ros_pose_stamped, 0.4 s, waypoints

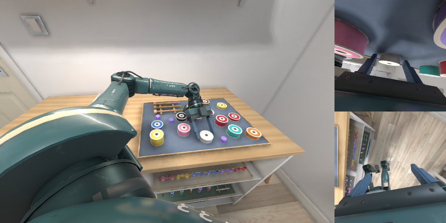R 379 -295 1107, 0 0 -100, 0 -100 0, 110. L 437 209 807, -27 -70 -67, 94 -35 0, 72. Base. Head 49 37. Camera 87 65 1186, 53 60 -60, 75 -66 0
right_pose: {position: {x: 0.3793, y: -0.2951, z: 1.1067}, orientation: {x: 1.000, y: -0.001, z: 0.000, w: 0.000}}
right_gripper: {position: 0.1100}
left_pose: {position: {x: 0.4373, y: 0.2092, z: 0.8067}, orientation: {x: 0.751, y: 0.519, z: -0.337, w: 0.232}}
left_gripper: {position: 0.0720}
base: {forward: 0.0000, left: 0.0000, turn_left: 0.000}
head: {pan: 0.852, tilt: 0.646}

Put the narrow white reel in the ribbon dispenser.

right_pose: {position: {x: 0.3794, y: -0.2951, z: 1.1067}, orientation: {x: 1.000, y: -0.001, z: 0.000, w: 0.000}}
left_pose: {position: {x: 0.4373, y: 0.2092, z: 0.8054}, orientation: {x: 0.751, y: 0.519, z: -0.336, w: 0.231}}
left_gripper: {position: 0.0320}
base: {forward: -0.0001, left: -0.0001, turn_left: 0.000}
